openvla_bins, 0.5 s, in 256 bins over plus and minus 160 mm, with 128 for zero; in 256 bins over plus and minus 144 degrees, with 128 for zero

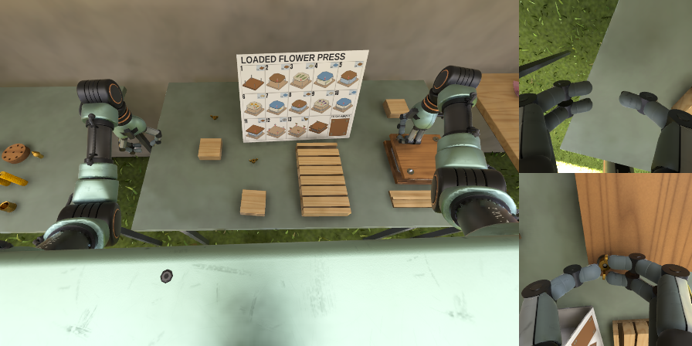R 509 -130 749, 0 45 89, -3 89 -45, 6, tips 0 -14 129, 12 11 129, -12 8 131. L -392 -90 726, 0 45 89, 93 -34 17, 30, tips 0 24 130, 12 -23 131, -12 -23 131. Base. Camera 682, 0 -45 -90

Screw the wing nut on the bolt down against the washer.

128 125 124 128 107 86 42 128 125 128 128 132 129 128 135 128 128 128 128 128 128 128 61 128 128 128 128 128 128 128 128 128 128 128 128
